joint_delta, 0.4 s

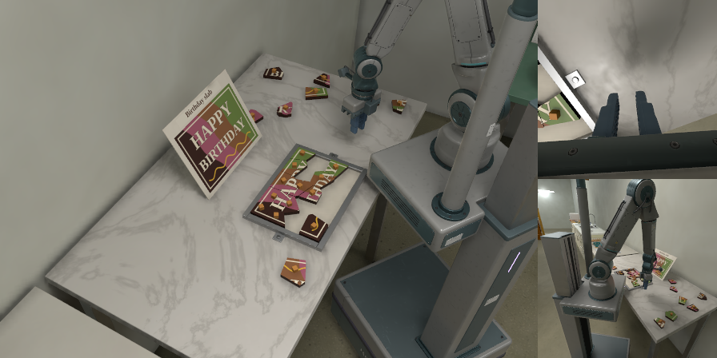R joints -6 22 29 144 -32 19 50, 312 160 78, 0 1 -100, 23 -97 -1, 19. Torso joints 592. Base. Camera -635 915 1124, 61 -30 -73, -45 -90 0

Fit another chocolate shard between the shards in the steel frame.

R596487419503585485586500 B500500500
